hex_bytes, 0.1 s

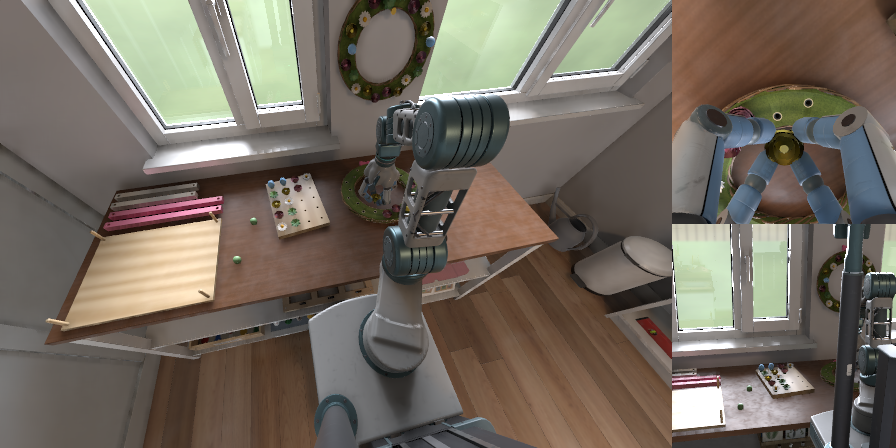R 143 600 533, -1 100 0, -32 -1 95, 27, tips 0 -24 155, 24 0 156, 0 22 156, -21 0 157. Base. Camera 1489, 0 82 57, 100 0 0

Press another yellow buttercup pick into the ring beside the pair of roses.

7EC7F98177EE80280BED3800800800800800800800800800800800800800800800
